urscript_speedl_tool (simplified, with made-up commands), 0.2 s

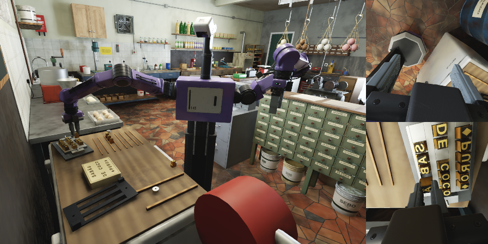R -602 471 1015, 0 100 0, -69 0 -72, 17. L 400 224 791, 0 100 -1, -57 -1 -82, 94. Base. Camera 562, 1 36 93, 100 -3 0

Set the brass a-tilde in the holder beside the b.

right: speedl(in_tool([0.005, -0.001, 0.048, 0.00, 0.00, 0.00]), a=5)
right: rq_move(255)
left: speedl(in_tool([0.000, 0.000, 0.000, 0.00, 0.00, 0.00]), a=5)
left: rq_move(0)
set_base([0.000, 0.000, 0.00])
